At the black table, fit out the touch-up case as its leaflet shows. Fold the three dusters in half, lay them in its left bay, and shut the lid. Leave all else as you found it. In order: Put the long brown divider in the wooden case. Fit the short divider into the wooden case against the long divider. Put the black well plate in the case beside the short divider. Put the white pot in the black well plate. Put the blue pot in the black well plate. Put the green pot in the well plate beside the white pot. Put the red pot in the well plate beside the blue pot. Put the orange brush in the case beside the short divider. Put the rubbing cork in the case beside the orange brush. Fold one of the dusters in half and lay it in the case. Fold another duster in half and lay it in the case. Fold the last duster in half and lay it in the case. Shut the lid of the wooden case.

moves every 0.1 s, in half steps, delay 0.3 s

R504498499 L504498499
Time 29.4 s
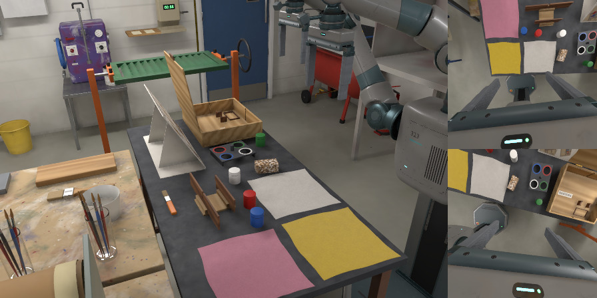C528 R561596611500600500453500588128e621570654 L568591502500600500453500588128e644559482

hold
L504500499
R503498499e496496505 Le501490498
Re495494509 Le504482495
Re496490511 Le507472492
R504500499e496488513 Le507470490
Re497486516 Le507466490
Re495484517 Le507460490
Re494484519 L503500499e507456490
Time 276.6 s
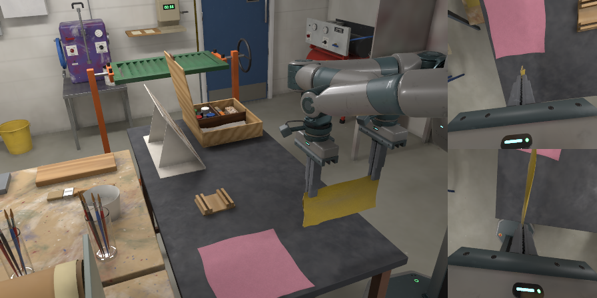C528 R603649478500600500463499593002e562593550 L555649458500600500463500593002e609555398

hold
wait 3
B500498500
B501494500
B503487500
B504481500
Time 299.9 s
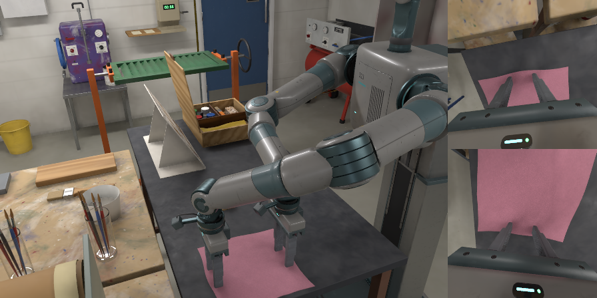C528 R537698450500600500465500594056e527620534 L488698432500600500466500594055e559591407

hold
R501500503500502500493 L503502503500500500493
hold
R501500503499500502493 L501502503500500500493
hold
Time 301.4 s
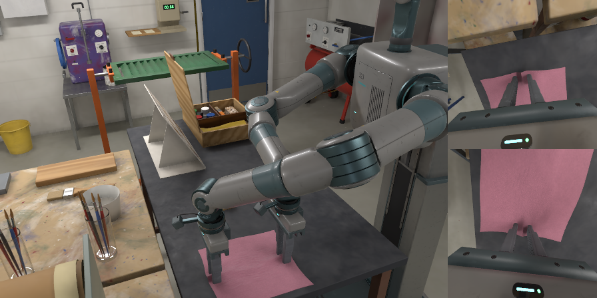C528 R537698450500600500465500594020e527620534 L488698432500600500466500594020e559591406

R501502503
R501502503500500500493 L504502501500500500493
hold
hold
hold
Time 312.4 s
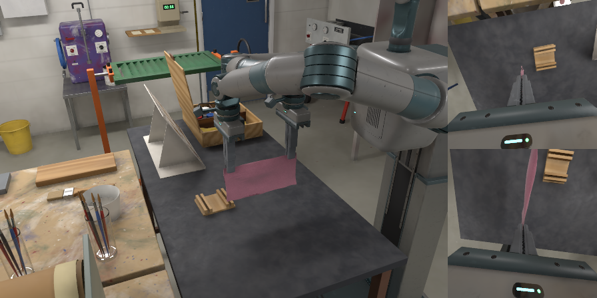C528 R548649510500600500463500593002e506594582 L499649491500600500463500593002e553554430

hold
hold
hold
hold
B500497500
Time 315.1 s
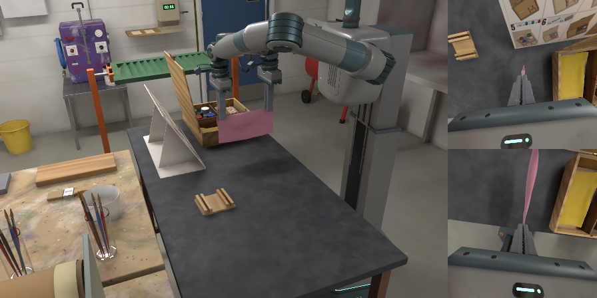C528 R538649613500600500463500593002e497594686 L490649594500600499463501593002e543554534

B503483500
B506468500
B508454500
B509444500
B509441499
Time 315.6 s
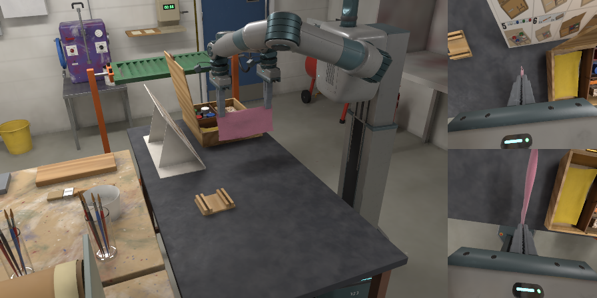C528 R537649618500600501463499593002e494594694 L489649600500600501463499593002e540554542

B509445499
B508454500
B506467501
B503482500
hold
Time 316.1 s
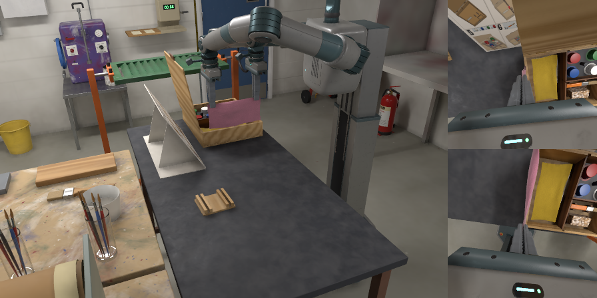C528 R524649650500600499463501593002e484594721 L476649631500600499464501593002e529554569

hold
R505498497
hold
hold
hold
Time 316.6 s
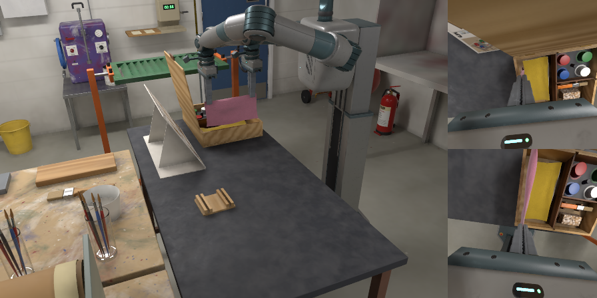C528 R523649653500600500463500593002e482594725 L475649634500600500464500593002e528554573

hold
hold
hold
hold
hold
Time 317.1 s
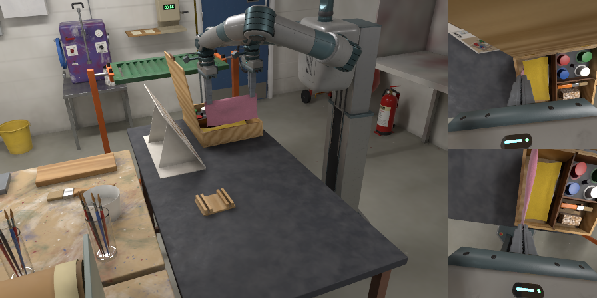C528 R523649653500600500463500593002e482594725 L475649635500600500464500593002e528554573

hold
hold
hold
hold
hold
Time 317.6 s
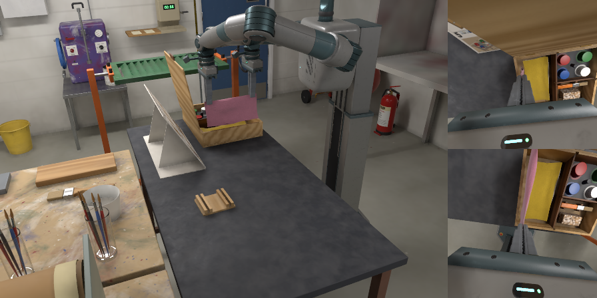C528 R523649653500600500463500593002e482594725 L475649634500600500464500593002e528554573

hold
hold
hold
hold
hold
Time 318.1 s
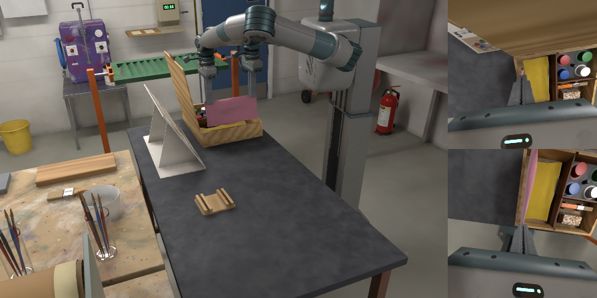C528 R523649653500600500463500593002e482594725 L475649634500600500464500593002e528554573

R499502497 L499500496
R496506494 L494504492
R494516492 L494514487
R495524490 L495524488
R499536491 L499536491
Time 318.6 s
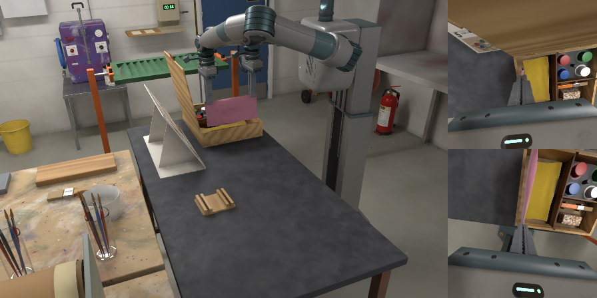C528 R523649653500600500463500593002e482594725 L475649634500600500464500593002e528555573

R502542494 L502542494
R503548497 L504548495
R503548497 L505548497
R502544501 L502546501
R500540506 L500540506e486524510
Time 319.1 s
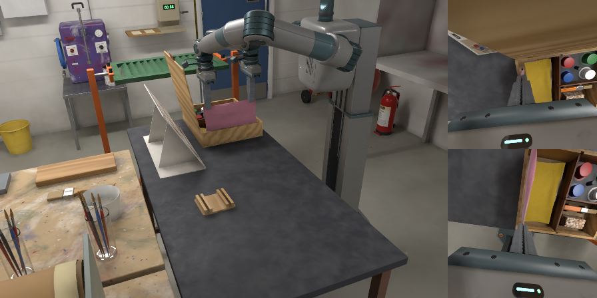C528 R522657651500600500463500593002e482600724 L474657632500600500464500593002e526559572

R498536514 L498536514e484522516
R495532522 L495530522e483520522
R493526527 L493526527e479522525
R490522530 L490522530e478524529
R490520532 L490520532e480520529
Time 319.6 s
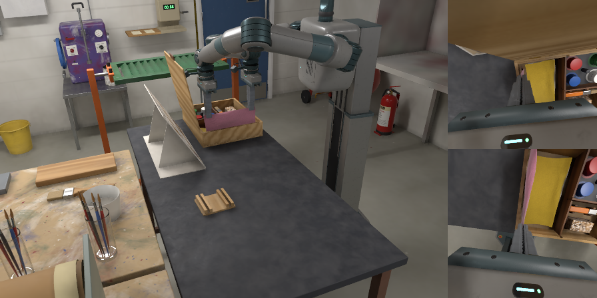C528 R521665652500600500463500593002e482606726 L473665633500600500464500593002e523564574

R490520532 L490520532
R490522532 L490522530
R490524532 L490524532
R490528532 L490526530
R490528530 L490528530
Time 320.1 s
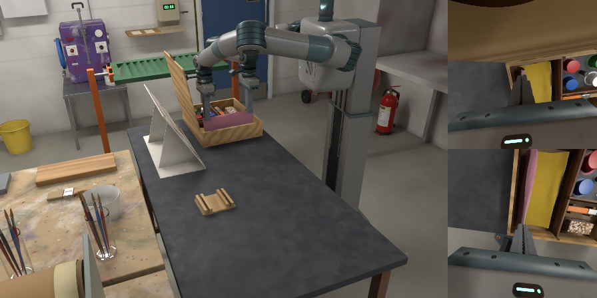C528 R519670658500600500463500593002e482609734 L471670639500600500464500593002e519568580

R490530530 L490530530
R493532529 L490532530
R490532530 L490532530
R490530530 L491532529
R490530530 L491530529
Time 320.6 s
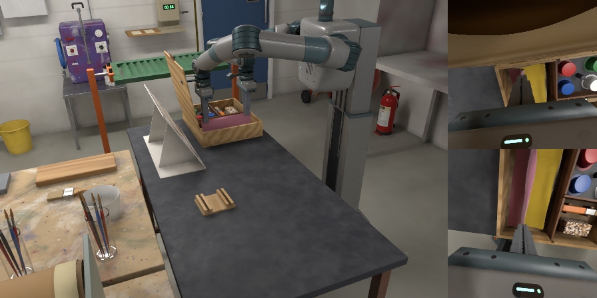C528 R516678665500600500463500593002e483613743 L468677646500600500464500593002e516573586

R491530529 L491530529
R491532529 L491530529
R491532529 L490530530501500503500
R490532530 L491530529
R491530529 L491530529e489526534
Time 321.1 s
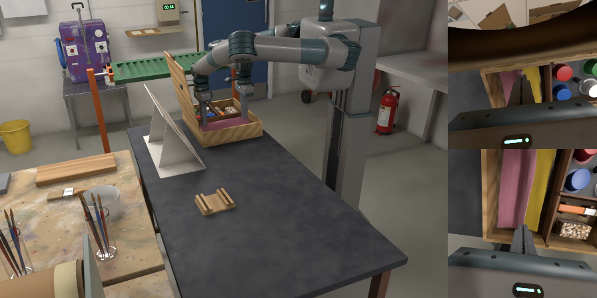C528 R514684671500600500463500593002e485618751 L466684652500600500464501593002e512579593

R492524525 L492526525
R496520520 L496520520
R498512512 L498512512
hold
hold
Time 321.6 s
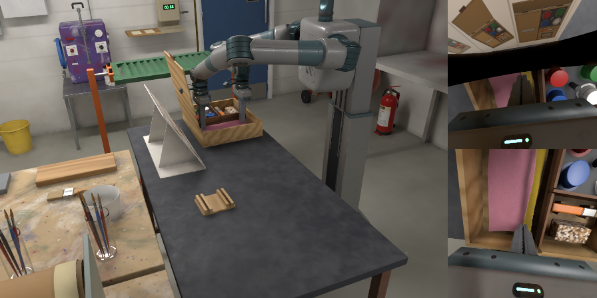C528 R511690677500600500463500593002e486621758 L463691658500600500464500593002e510584599

hold
hold
hold
R503498499500500500518 L502498501500500500518
hold
hold
